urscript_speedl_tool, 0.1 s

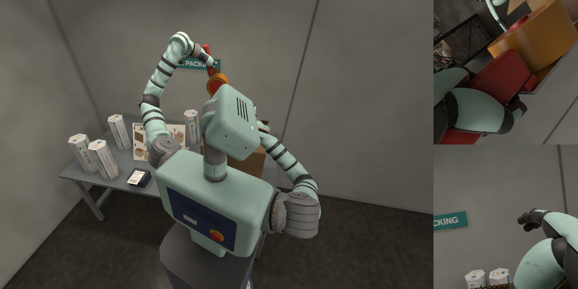R 126 551 904, -61 41 67, 57 -36 74, 81, tips 13 -31 89, 18 110 90, 4 111 91. L -11 328 1011, 43 35 83, -76 -35 54, 0, tips 31 -49 88, 16 -30 68, 5 -27 63. Base. Camera 1157, 0 64 77, 100 0 0

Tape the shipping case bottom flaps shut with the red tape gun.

speedl(in_tool([-0.173, -0.009, 0.126, -0.07, 0.01, -0.18]), a=5) # right
rq_move(0) # right
set_thumb([0.000, 0.000, 0.000]) # right
set_index([0.000, 0.000, 0.000]) # right
set_middle([0.000, 0.000, 0.000]) # right
speedl(in_tool([-0.005, 0.001, 0.005, 0.00, 0.00, 0.00]), a=5) # left
rq_move(255) # left
set_thumb([0.000, 0.000, 0.000]) # left
set_index([0.000, 0.000, 0.000]) # left
set_middle([0.000, 0.000, 0.000]) # left
set_base([0.000, 0.000, 0.00])
